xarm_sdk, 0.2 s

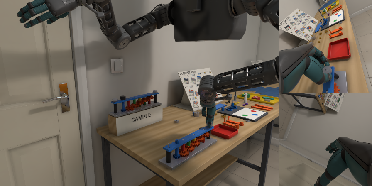R 745 -135 534, 53 -72 -44, 75 64 -15, 96, tips 15 -12 123, 21 106 124, 4 106 125, -13 107 122. L 123 128 92, 1 -1 -100, 88 47 0, 20, tips 17 -29 124, 24 -64 125, 6 -64 124, -10 -40 63. Base. Camera 923 579 451, -62 -75 -23, -77 64 -2
right.set_servo_cartesian([744.6, -134.9, 534.3, -161.3, 62.1, 147.1])
right.set_gripper_position(850)
right.move_thumb(15.0, -12.0, 123.1)
right.move_index(21.1, 105.6, 124.2)
right.move_middle(3.9, 106.3, 125.3)
right.move_ring(-12.5, 106.7, 121.6)
left.set_servo_cartesian([122.8, 128.2, 92.4, 179.8, 0.7, 118.3])
left.set_gripper_position(180)
left.move_thumb(16.5, -28.7, 124.1)
left.move_index(23.8, -64.4, 124.9)
left.move_middle(6.0, -63.7, 124.5)
left.move_ring(-9.7, -39.9, 62.6)
base.move(0.0, 0.0, 0.0)

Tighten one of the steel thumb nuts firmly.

right.set_servo_cartesian([744.5, -135.0, 534.1, -161.3, 62.1, 147.1])
left.set_servo_cartesian([121.7, 126.2, 93.2, 180.0, 0.3, 88.8])
left.set_gripper_position(49)
left.move_thumb(16.1, -41.8, 120.5)
left.move_index(22.8, -58.2, 123.3)
left.move_middle(5.9, -59.1, 122.9)
left.move_ring(-9.7, -39.9, 60.2)
